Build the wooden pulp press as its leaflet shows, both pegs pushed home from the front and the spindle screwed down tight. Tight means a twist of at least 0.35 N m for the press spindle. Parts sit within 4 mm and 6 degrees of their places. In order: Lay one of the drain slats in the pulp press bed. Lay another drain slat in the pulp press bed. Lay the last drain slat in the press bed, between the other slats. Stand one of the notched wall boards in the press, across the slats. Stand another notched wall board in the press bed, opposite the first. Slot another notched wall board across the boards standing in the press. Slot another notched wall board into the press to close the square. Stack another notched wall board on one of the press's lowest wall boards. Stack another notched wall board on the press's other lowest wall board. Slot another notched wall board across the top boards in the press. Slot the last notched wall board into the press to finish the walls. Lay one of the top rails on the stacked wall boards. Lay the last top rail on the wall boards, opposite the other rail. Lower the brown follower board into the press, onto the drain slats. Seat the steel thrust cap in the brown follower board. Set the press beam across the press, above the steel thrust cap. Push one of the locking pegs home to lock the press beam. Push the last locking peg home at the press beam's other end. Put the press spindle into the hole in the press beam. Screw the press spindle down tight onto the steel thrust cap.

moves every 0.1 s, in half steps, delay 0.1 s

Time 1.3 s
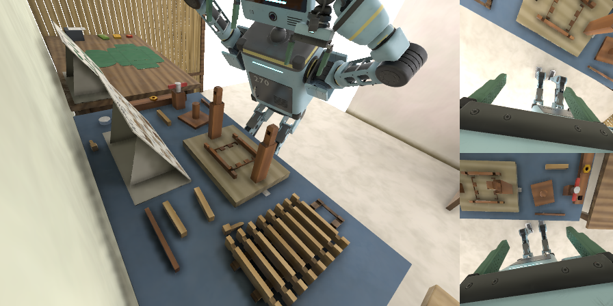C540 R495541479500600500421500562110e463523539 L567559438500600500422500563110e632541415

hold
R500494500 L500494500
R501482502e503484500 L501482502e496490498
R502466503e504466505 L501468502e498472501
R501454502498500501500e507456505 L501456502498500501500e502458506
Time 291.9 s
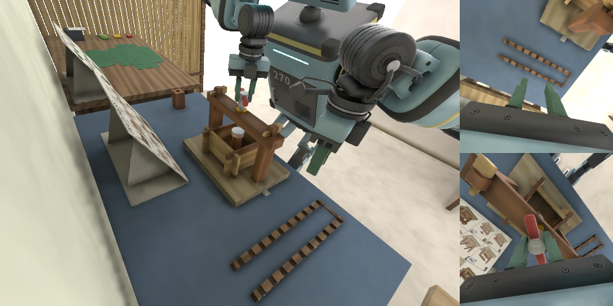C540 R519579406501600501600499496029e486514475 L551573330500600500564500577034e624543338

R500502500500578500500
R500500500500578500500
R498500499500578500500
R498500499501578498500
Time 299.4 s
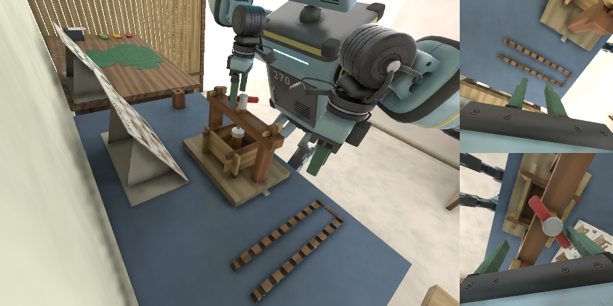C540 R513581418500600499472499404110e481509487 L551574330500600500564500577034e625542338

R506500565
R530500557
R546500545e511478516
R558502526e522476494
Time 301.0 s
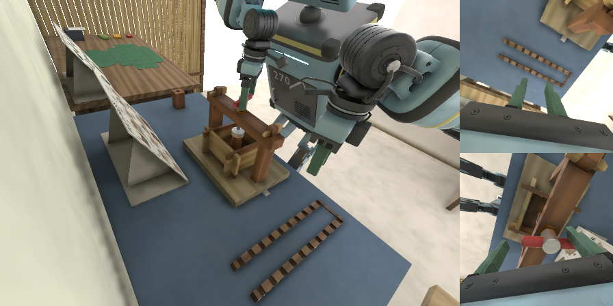C540 R519582411500600500472500404110e485509479 L551574330500600500564500577034e625543338

R480502507
hold
hold
R485500524
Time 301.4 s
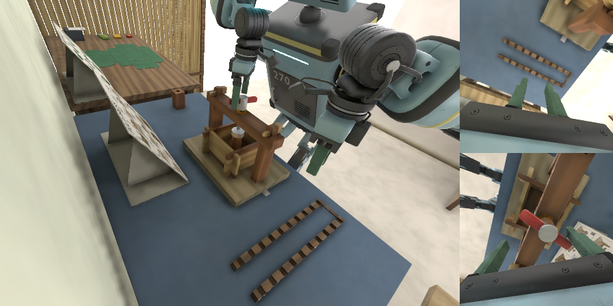C540 R517582412500600499471499404110e484509481 L551574330500600500564500577034e624543338

R473500550
R480500563
R499500564
R523502560
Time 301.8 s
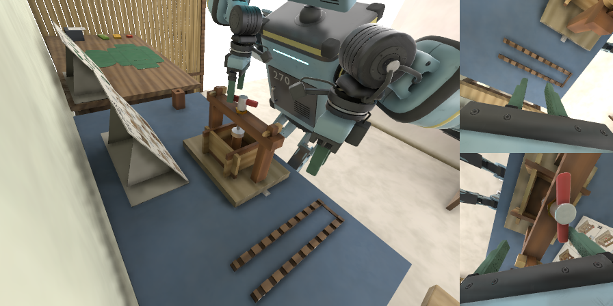C540 R513582424500600499471499404110e479508491 L551574330500600500564500577034e624543338

R541502548
R554500531e518478499
R563500512
R564500491
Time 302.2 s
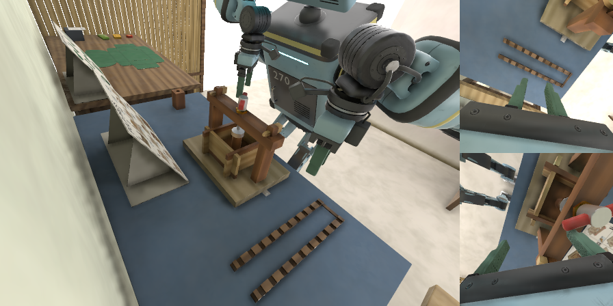C540 R524582432500600499471499404110e482503492 L551574330500600500564500577034e624543338

R556500475
R536500479
hold
hold
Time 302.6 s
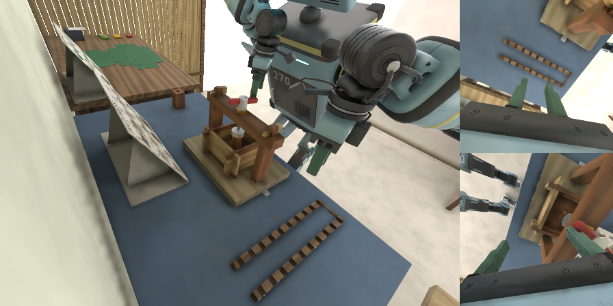C540 R532582428500600500471500404110e487502486 L551574330500600500564500577034e624543338

R500500500
hold
R502500494
R502500491
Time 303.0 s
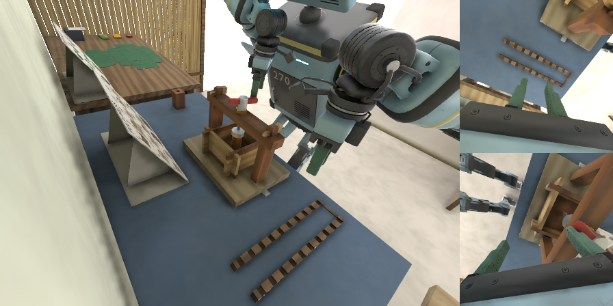C540 R532582428500600500471500404110e487502485 L551573330500600500564500577034e624543338

R503500490
R504500488
R502500487
R502500487
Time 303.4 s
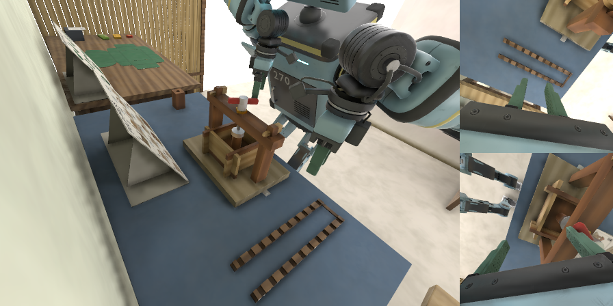C540 R533582425500600500471500404110e488503483 L551573330500600500564500577034e624543338

R502500487
R502500487
R501500488
R501500488
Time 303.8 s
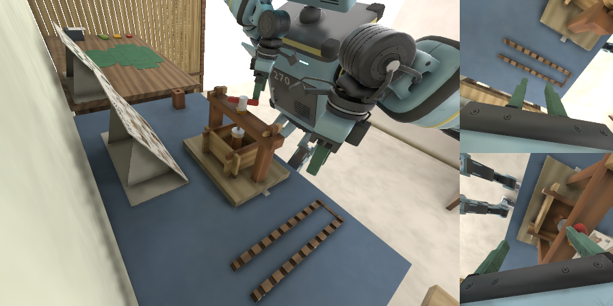C540 R533582423500600500471500404110e489503481 L551574330500600500564500577034e624543338

R501500488
R501500488
R501500488
R500500487
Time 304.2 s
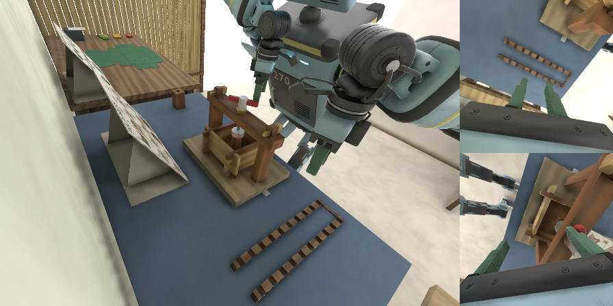C540 R533582420500600500471500404110e489504480 L551573330500600500564500577034e624543338

R500500487
R500500487
R497500488
R495502486
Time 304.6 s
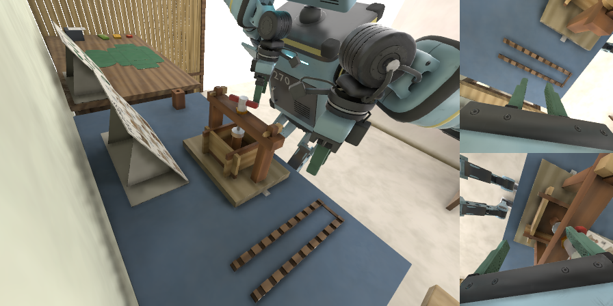C540 R533582418500600500471500404109e490505478 L551573330500600500564500577034e624543338

R494502485
R494502485
R492502484
R489502482
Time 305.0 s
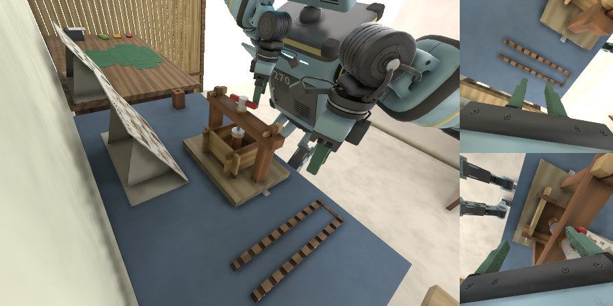C540 R533582417500600500471500404108e490505477 L551573331500600500564500577034e624543338

R490502480
R487502480
R501502496500500500500
hold
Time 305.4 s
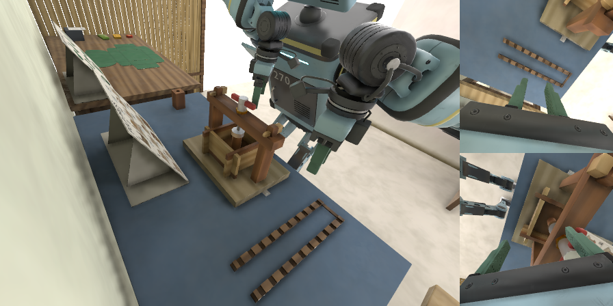C540 R532582416500600501471501404109e490506477 L551573331500600500564500577034e624543338

hold
hold
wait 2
R506504502497498500500
R510500510
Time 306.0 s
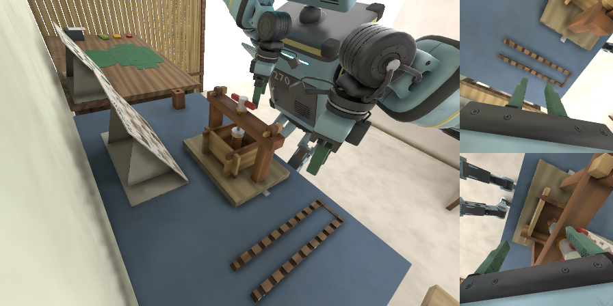C540 R533582416500600500471500404109e490505477 L551573330500600500564500577034e624543338

R507470510
R499436512
R483426530
R464432551e462494561
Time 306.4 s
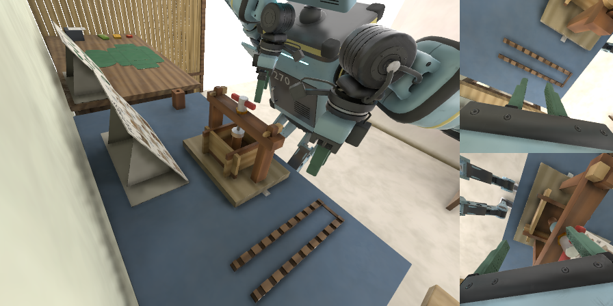C540 R533573419500600499472499404110e490501483 L551574330500600500564500577034e624543338

R450460570e446510575
R440488583e444516588
R438500589e438534589
R437502588e443538592
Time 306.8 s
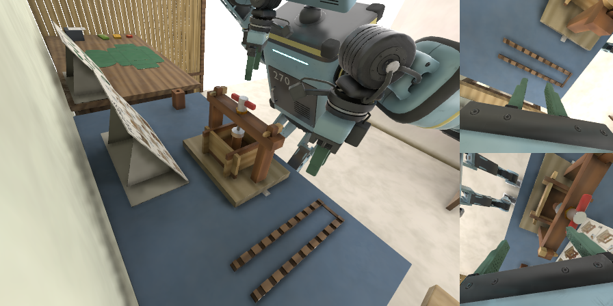C540 R522566435500600499472499404110e477505502 L551574330500600500564500577034e624543338

R437504588
R437502588
R437500588e472544604
R438502589e476558602
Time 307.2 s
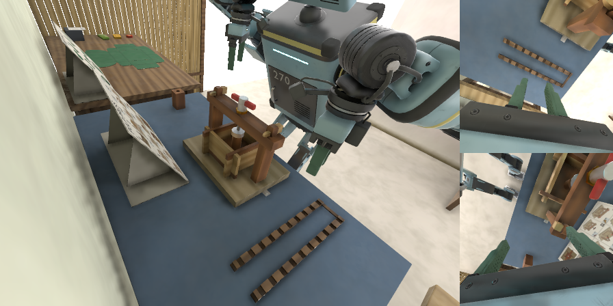C540 R508566454500600499472499404110e469513525 L551574330500600500564500577034e625542338

R438504589
R437502588
R438500586
R439500584
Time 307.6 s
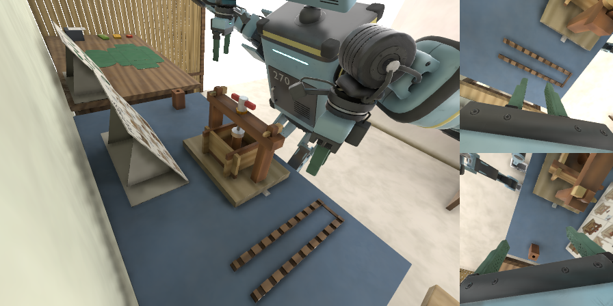C540 R494567474500600499472499404110e468525549 L551573330500600500564500577034e624543338

R450502570
R463502552
R480500527
R494500508503502500500
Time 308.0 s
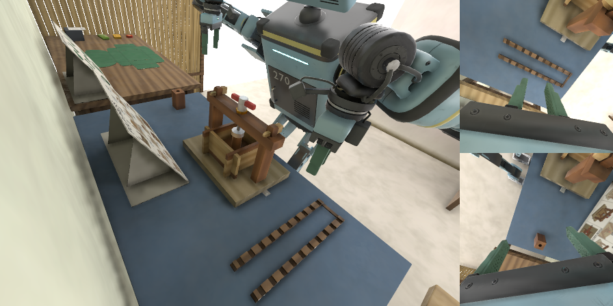C540 R484567488500600499472499404110e472533562 L551573330500600500564500577034e624543338

hold
hold
hold
hold
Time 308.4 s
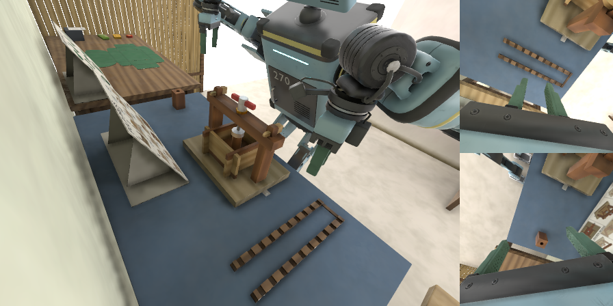C540 R484567488500600500471500404110e472532561 L551574330500600500564500577034e624543338

hold
hold
hold
hold
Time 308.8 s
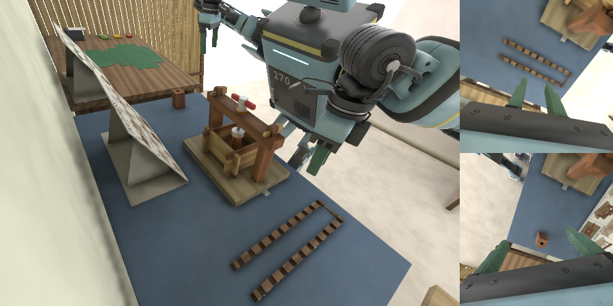C540 R484567488500600500471500404110e472532561 L551574330500600500564500577034e624543338

hold
hold
hold
hold
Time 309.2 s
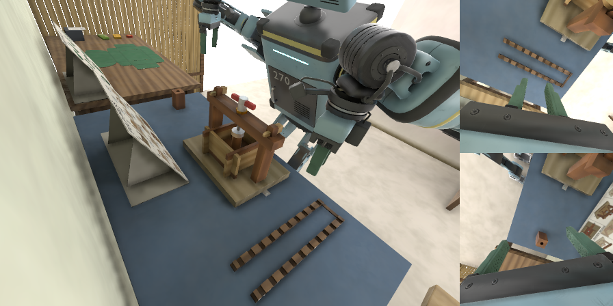C540 R484567488500600500471500404110e472532561 L551574330500600500564500577034e624543338

done
